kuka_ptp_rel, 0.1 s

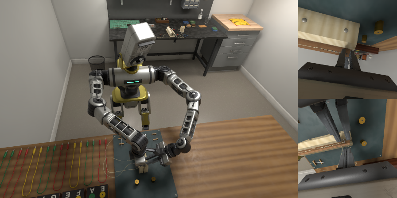R joints 101 2 -104 46 -72 88 -47, 571 -34 959, 1 0 -100, 100 -1 1, 1. L joints 95 24 -109 60 -21 56 98, 570 18 956, -2 -82 -57, 100 -2 0, 14. Torso joints 366. Base. Camera 915 -106 1808, -67 19 -72, 20 98 7

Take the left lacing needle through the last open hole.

R: PTP_REL {A1 -0.06, A2 -0.47, A3 0.04, A4 -0.48, A5 0.01, A6 0.07, A7 0.01}
R: GRIP(0.0)
